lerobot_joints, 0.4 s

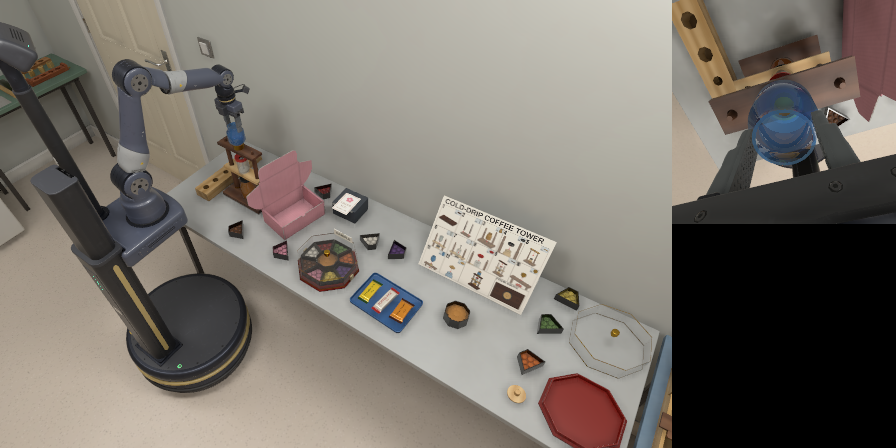R joints 9 27 80 0 73 -8, 506 -73 397, 0 -1 -100, -3 -100 1, 53. Torso joints 573. Base. Camera -495 -1353 1476, 54 42 -73, 58 -81 -4
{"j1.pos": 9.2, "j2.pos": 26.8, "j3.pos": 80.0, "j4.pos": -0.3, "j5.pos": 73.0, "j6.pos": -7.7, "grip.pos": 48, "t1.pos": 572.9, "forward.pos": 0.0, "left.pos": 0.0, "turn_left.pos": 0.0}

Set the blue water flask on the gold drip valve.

{"j1.pos": 9.3, "j2.pos": 27.4, "j3.pos": 80.5, "j4.pos": -0.1, "j5.pos": 72.2, "j6.pos": -7.8, "grip.pos": 42, "t1.pos": 572.7, "forward.pos": 0.0, "left.pos": 0.0, "turn_left.pos": 0.0}
